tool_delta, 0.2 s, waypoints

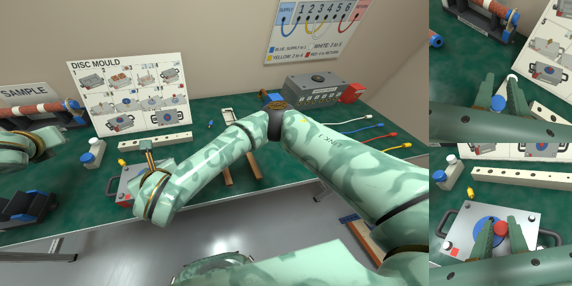R -187 383 211, -47 63 62, 79 -1 61, 23. L -477 320 276, -47 57 67, 82 0 58, 22. Base. Head -12 51. Camera 487, 0 78 63, 100 0 0

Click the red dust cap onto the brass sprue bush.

R506475505507500496494 L500500500 B500500500 E503501
